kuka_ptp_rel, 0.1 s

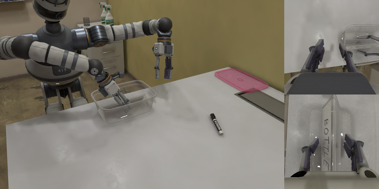R joints 131 -11 63 74 -57 -39 156, 422 208 35, 7 48 -87, 99 6 11, 76. L joints 154 86 66 103 -78 -83 22, 422 411 142, 34 -21 -92, 4 -97 23, 46. Torso joints 375. Camera 1282 -108 625, -78 37 -51, 43 90 0

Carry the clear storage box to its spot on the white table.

R: PTP_REL {A1 0.87, A2 0.42, A3 0.83, A4 0.29, A5 0.23, A6 -0.90, A7 0.10}
L: PTP_REL {A1 0.09, A2 0.00, A3 0.07, A4 0.00, A5 0.02, A6 -0.09, A7 0.02}
